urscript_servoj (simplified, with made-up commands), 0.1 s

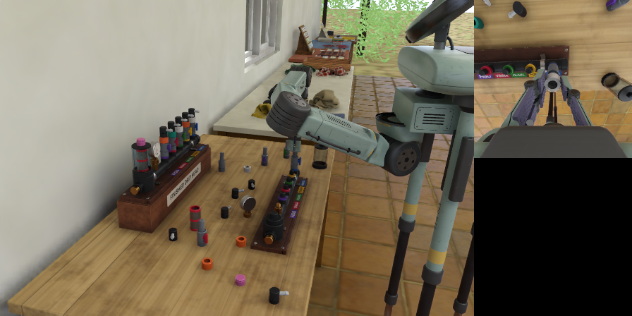R joints -25 110 72 123 64 93 91, 504 -244 959, 0 0 -100, -21 -98 0, 26. Torso joints 618. Base. Camera 559 1189 1459, 10 -93 -36, -99 -12 2
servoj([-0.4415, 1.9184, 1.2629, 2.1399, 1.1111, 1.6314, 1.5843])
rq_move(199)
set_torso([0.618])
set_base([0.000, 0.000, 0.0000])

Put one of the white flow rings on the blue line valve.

servoj([-0.4410, 1.8994, 1.2955, 2.1633, 1.1441, 1.6075, 1.5748])
rq_move(216)
